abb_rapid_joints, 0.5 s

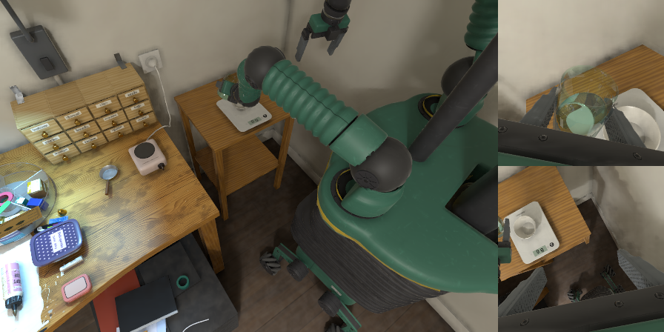R joints -16 10 -2 116 -14 42 46, 480 -137 1044, 25 -11 -96, -39 -92 0, 110. L joints 6 74 24 82 -4 -31 -57, 749 38 831, 82 -27 -50, -51 -72 -46, 64. Torso joints 653. Base. Camera 6 598 1580, 42 -40 -82, -67 -74 2
T_ROB_R: MoveAbsJ [-16.3,10.4,-2.4,115.8,-13.5,41.7,46.0], vmax, fine, tool0;
T_ROB_R: g_MoveTo 109.7;
T_ROB_L: MoveAbsJ [5.6,74.0,23.8,81.9,-3.9,-30.9,-56.9], vmax, fine, tool0;
T_ROB_L: g_MoveTo 64.0;
Set_torso [652.8];
Set_base [0.0,0.0,0.0];

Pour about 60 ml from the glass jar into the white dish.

T_ROB_R: MoveAbsJ [-16.3,10.3,-2.4,115.9,-13.5,41.7,45.9], vmax, fine, tool0;
T_ROB_R: g_MoveTo 110.0;
T_ROB_L: MoveAbsJ [-0.8,76.9,15.3,75.1,-8.0,-29.6,-65.6], vmax, fine, tool0;
T_ROB_L: g_MoveTo 54.1;
Set_base [0.0,-0.1,0.0];
